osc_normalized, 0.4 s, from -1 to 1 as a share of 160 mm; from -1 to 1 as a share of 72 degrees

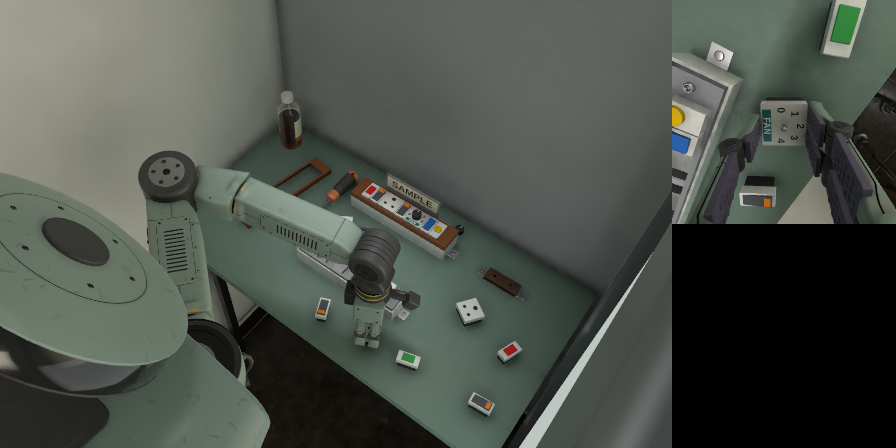R 561 -39 40, 0 1 -100, -88 -48 0, 42. Base. Camera 94 -374 1130, 45 40 -80, 65 -76 -1

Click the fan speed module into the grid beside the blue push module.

[0.006, 0.007, 0.201, -0.003, 0.002, 0.021, 0.49, 0.000, 0.000, 0.000]
